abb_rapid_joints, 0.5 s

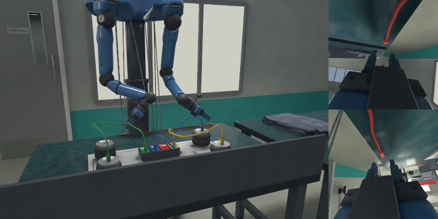R joints -51 -10 88 -26 -111 -38, 251 -150 61, -1 -67 -74, 100 -4 3, 38. L joints 3 -25 93 -57 -72 -75, 252 403 62, 5 80 -60, -100 5 -1, 38. Torso joints 811. Base. Camera 1607 -362 499, -92 31 -24, 32 95 -1
T_ROB_R: MoveAbsJ [-51.2,-10.0,87.6,-26.2,-110.9,-37.8], vmax, fine, tool0;
T_ROB_R: g_MoveTo 38.0;
T_ROB_L: MoveAbsJ [3.3,-24.9,92.8,-56.9,-71.7,-74.8], vmax, fine, tool0;
T_ROB_L: g_MoveTo 38.0;
Set_torso [810.9];
Set_base [0.0,0.0,0.0];

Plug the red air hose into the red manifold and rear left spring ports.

T_ROB_R: MoveAbsJ [-51.5,-9.4,85.9,-26.5,-110.7,-39.2], vmax, fine, tool0;
T_ROB_L: MoveAbsJ [2.7,-24.1,90.0,-59.1,-71.6,-72.7], vmax, fine, tool0;
Set_base [0.0,0.1,0.0];
